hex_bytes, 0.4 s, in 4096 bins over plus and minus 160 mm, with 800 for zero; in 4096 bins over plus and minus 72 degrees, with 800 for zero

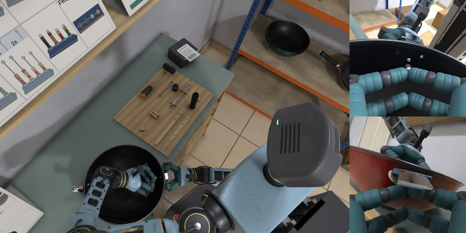R 25 1040 256, -94 -31 -16, -6 -31 95, 0, tips 19 -7 109, 19 8 109, -19 6 110, -19 -6 112. L 5 1030 242, 82 56 13, 27 -19 -94, 0, tips 19 7 109, 19 -7 109, -19 -6 109, -19 6 109. Base. Camera 1090, 8 88 46, 100 -9 0

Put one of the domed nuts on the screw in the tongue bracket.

80B80B812800800800FFF800800800800800800800800800800800800800800800800800800FFF800800800800800800800800800800800800800800800
